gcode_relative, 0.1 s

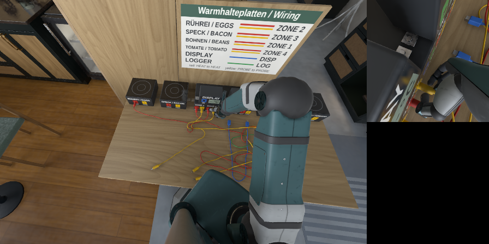R 461 392 826, 0 74 -67, 41 -61 -67, 12, tips 17 28 106, 17 66 107, 7 44 73. Base. Head 42 62. Camera -12 216 1579, 35 31 -88, 67 -75 0

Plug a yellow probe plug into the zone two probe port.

G91 G1 X-0.2 Y-5.7 Z6.0 A0.0 B0.0 C-0.5 S12.7
M100 (middle) 0.0 0.1 1.2
